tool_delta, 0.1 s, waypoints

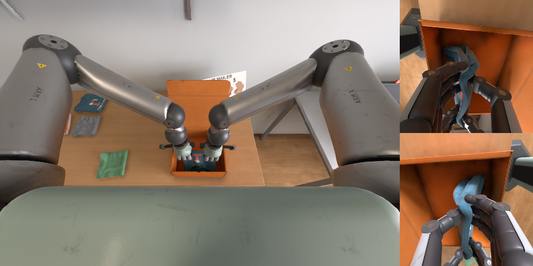R 49 631 238, -6 100 8, 1 8 -100, 4, tips 0 -9 143, 23 6 144, 0 13 147, -23 9 145. L -68 630 243, 6 99 8, -1 -8 100, 5, tips 0 9 143, 23 -7 145, 0 -13 147, -23 -8 145. Base. Head 0 60. Camera 1620, 0 87 49, 100 0 0

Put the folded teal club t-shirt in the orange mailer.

R501473523501500500496t500508496i500498499m500491497r500498499 L502528523500500500495t500491496i500502499m500508497r500504499 B500500500 E499500
